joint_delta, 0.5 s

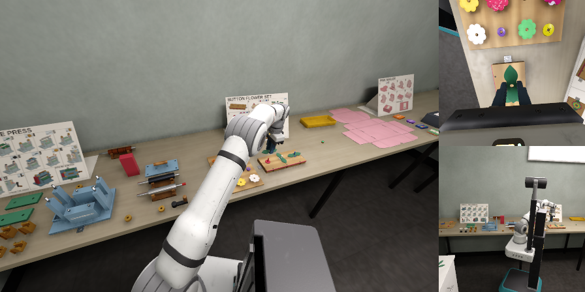R joints 115 53 56 0 71 -141, -241 -636 113, 0 0 -100, 43 -90 0, 22. Torso joints 442. Base. Head -82 39. Camera -64 65 684, 10 -77 -63, -99 -13 0

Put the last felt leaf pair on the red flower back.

R501525519501455499493 B498500500
